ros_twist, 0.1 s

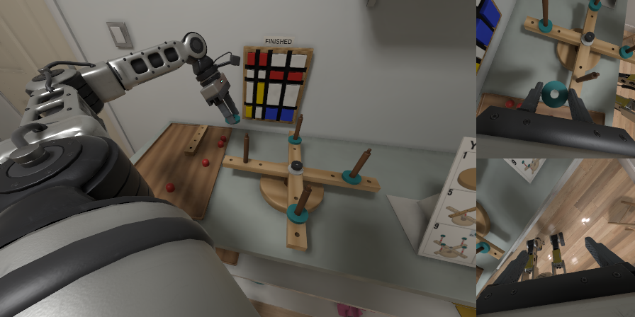R 363 -178 269, 0 0 -100, 0 -100 0, 110. L 409 453 215, 32 -38 -87, -77 -64 0, 49. Base. Head 49 41. Camera 95 64 470, 49 57 -66, 76 -65 0

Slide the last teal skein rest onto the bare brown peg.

right_twist: {linear: {x: 0.000, y: 0.000, z: 0.000}, angular: {x: 0.00, y: 0.00, z: 0.00}}
right_gripper: {position: 0.110}
left_twist: {linear: {x: -0.043, y: -0.154, z: 0.070}, angular: {x: -0.01, y: -0.01, z: -0.22}}
left_gripper: {position: 0.039}
cmd_vel: {linear: {x: 0.000, y: 0.000}, angular: {z: 0.00}}
head: {pan: 0.00, tilt: 0.00}
